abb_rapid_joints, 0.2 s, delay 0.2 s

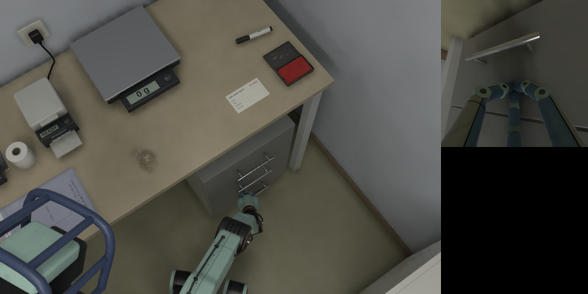R joints 13 101 51 -39 -42 -46, 595 -65 233, 75 23 -62, 4 92 39, 0, tips 0 -9 146, 7 2 146, -6 3 145. Torso joints 63. Camera -7 -185 2211, 37 13 -92, 20 -98 -6
MoveAbsJ [12.9,101.3,51.3,-39.4,-41.5,-45.9], vmax, fine, tool0;
g_MoveTo 0.0;
Set_thumb [0.0,-9.2,146.2];
Set_index [6.6,2.2,146.5];
Set_middle [-6.1,2.8,145.1];
Set_torso [63.4];

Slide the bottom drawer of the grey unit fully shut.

MoveAbsJ [14.4,100.1,54.8,-39.7,-43.7,-47.3], vmax, fine, tool0;
g_MoveTo 13.4;
Set_thumb [0.0,-19.2,147.2];
Set_index [14.8,7.0,147.4];
Set_middle [-15.9,10.5,147.0];
